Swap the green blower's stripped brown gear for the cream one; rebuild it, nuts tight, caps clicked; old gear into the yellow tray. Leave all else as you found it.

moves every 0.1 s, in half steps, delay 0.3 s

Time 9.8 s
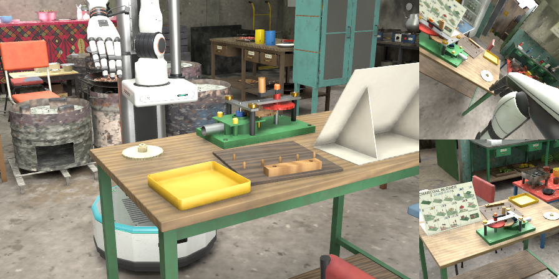C518 R411567672500600499536499407136t521485675i530648677m506649678r482650673l460647646e432469790

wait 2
Ri501500500m501500500r500485502l500497502
Ri503500500m502500500r501441491l502469509
Ri503500500m503500500r502417458l509424494
Rr503432425l510415454
Rr502471436l506448436
Rr501495468l501487452
Rl500501483
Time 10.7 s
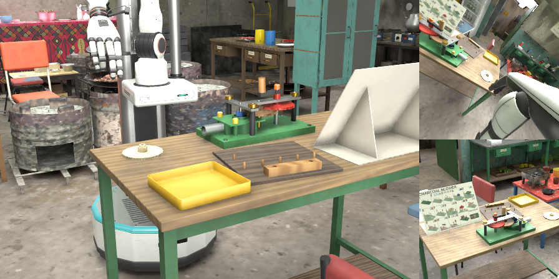C518 R411567672500600499536499407136t521485675i533648677m508649678r484571645l467585649e432469790

Ri501498501r501500497l501502492
R514498502t500506501i501491501m500494500
R534496504t500511502i500486501m500488500
R561494507500498500500t500512501i500489500m500488500
R583492511t500512500i500490500m500488500
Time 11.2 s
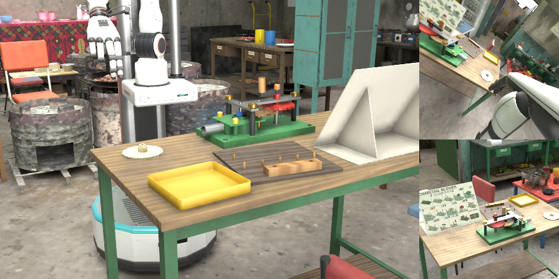C518 R411567672500600499536499407136t521484675i534647678m509649678r486557595l470555587e432469790

R597490513500498500500t500510500i500489500m500488500
R603488516500496500500t500511500i500489500m500488500
R601488517t500511500i500490500m500488500
R603488518499496499500t500510500i500489500m500488500
R603488518t500510500i500489500m500488500
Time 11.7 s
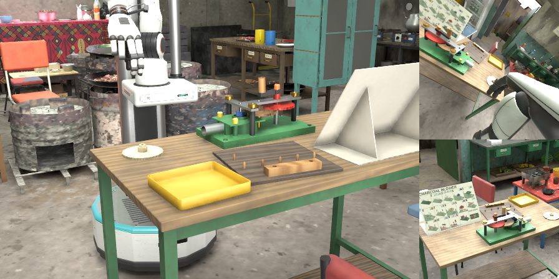C518 R431566674499600500537500407102t521503677i534626678m509628678r486557594l470556585e433469798

R601488520500498497500t500510500i500489500m500488500
R601490523500496497500t500510500i500488500m500488500
R603490524t500510500i500487500m500488500
R602490525t500510500i500488500m500488500
R602488525500496497500t500510500i500494500m500495500
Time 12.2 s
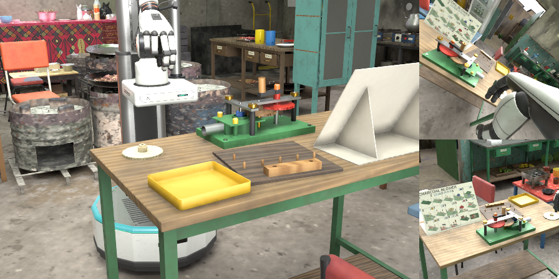C518 R460563679499600500540500408067t521520677i534608678m509609678r486557594l470556585e429470806

R603488527t500511500i500497500m500495500
R603490530t500505499i500496499m500496499r500500499l500500499
R600490533501496499500t501516496i499490498m500489497r499501496l500500497
R598488533t500501500i500499500m501500500r499500500l500499500
R599488534t500509498i500498499m500498499r500500499l500500499
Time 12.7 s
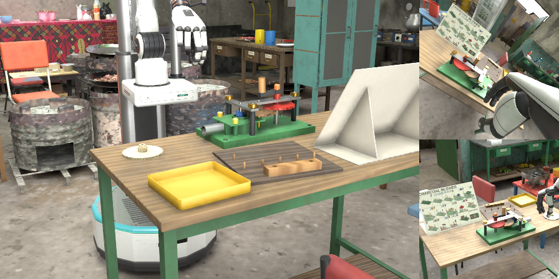C518 R488560686499600499542500409038t522536677i534595678m509595678r486557594l470556585e423470803

R599490537500496497500t499495502i501505501m500505502r500500503l501500502
R598490538
R597488540i500504501m500503501
R597488540503496497500
R595490541
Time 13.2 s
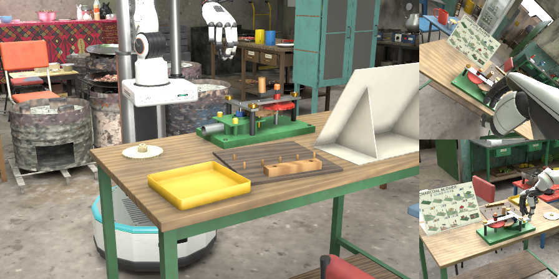C518 R516557695499600499545500411028t521543676i534592678m509592677r486557593l470555584e424469794

R595490544500496497500
R593488547
R588488546501496499500
R582490543
R565492535
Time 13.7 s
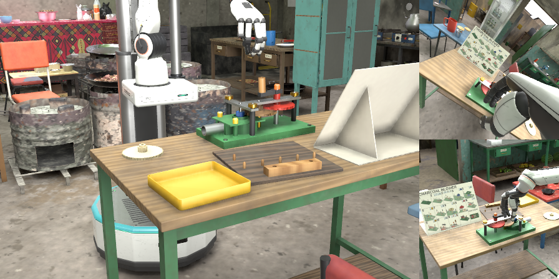C518 R542554707499600499547500412033t521539677i533594678m509594678r486557594l470555585e434469785

R548492528
R523494516500498497500
R507496507
hold
hold
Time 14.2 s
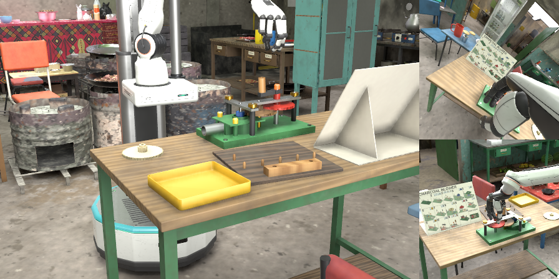C518 R561552716499600500548500412033t521539677i533594678m509594678r486557594l470555585e446470781

hold
hold
hold
R496496499
hold
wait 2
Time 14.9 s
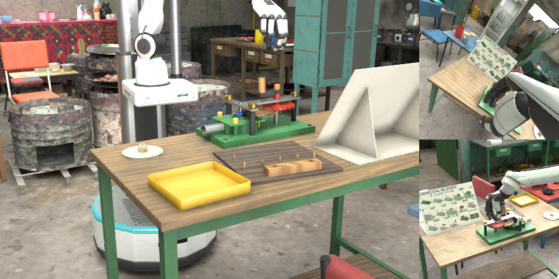C518 R562552717500600500549500413033t521539677i533594678m509594678r486557594l470555585e446470781

R497504500
R497518500e500518500
R497536500e500536500
R497546500e500544500
R499546501e500542500
R499544501e500542500
